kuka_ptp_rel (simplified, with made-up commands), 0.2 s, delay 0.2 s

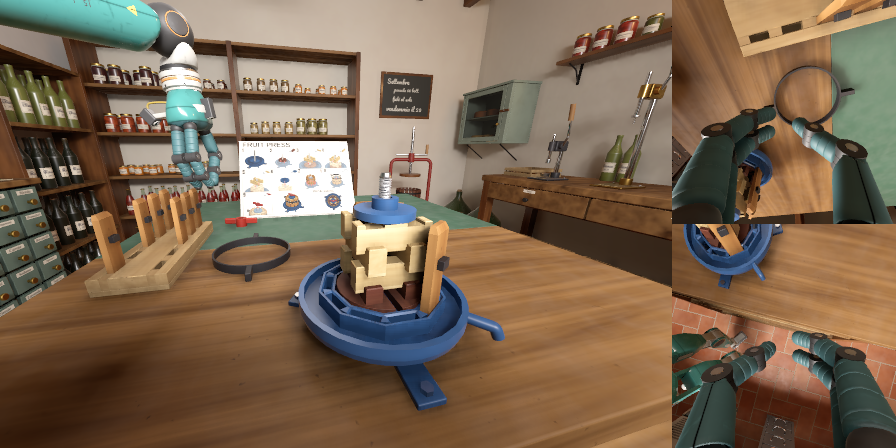R joints 87 86 -68 118 -75 65 -93, 440 -217 203, 21 34 -92, 82 -58 -3, 17, tips 0 -18 146, 12 17 147, -12 17 147. L joints 84 79 -68 70 -77 90 32, 522 448 186, 4 -11 -99, 93 36 0, 18, tips 0 18 146, 12 -17 146, -12 -17 147. Torso joints 481. Base. Head 24 17. Camera 193 38 241, 87 39 -30, 41 -91 0

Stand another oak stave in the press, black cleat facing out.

R: PTP_REL {A1 -0.04, A2 -0.02, A3 -0.02, A4 -0.05, A5 0.01, A6 -0.02, A7 -0.05}
R: GRIP(17.4)
L: PTP_REL {A1 0.16, A2 3.42, A3 -3.32, A4 -0.23, A5 -0.41, A6 -3.99, A7 17.74}
L: GRIP(18.2)
